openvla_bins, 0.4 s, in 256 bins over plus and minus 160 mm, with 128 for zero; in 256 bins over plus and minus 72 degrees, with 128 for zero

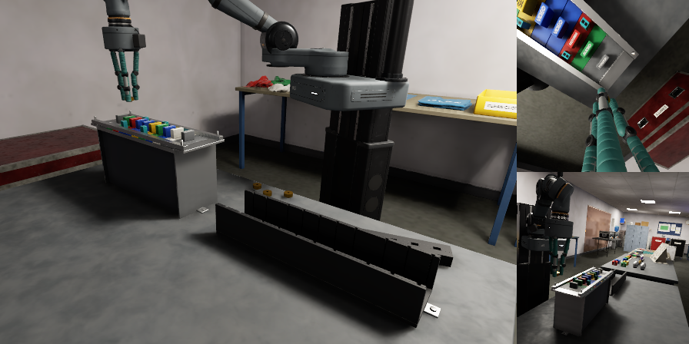R -403 -236 1031, -1 93 36, -74 23 -63, 23. Base. Camera 408, 2 -93 -36

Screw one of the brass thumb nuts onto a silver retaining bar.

127 149 136 128 128 128 1 128 128 128
